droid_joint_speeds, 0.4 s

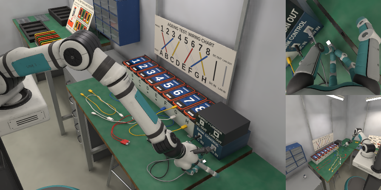R joints 48 62 83 84 25 63, 623 -459 37, 64 -8 -77, -76 10 -64, 5, tips 0 -9 143, 89 -29 145, 7 9 144, -8 9 144, -88 -29 145. Torso joints 737. Base. Camera 75 -950 861, 42 71 -57, 85 -52 -1

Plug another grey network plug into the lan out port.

[0.01, -0.08, 0.07, -0.06, 0.02, 0.03, 0.98, 0.000, 0.000, 0.000, 0.000, 0.000, 0.000, 0.000, 0.000, 0.000, 0.000, 0.000, 0.000, 0.000, 0.000, 0.000, 0.000, 0.000, 0.000, 0.000]
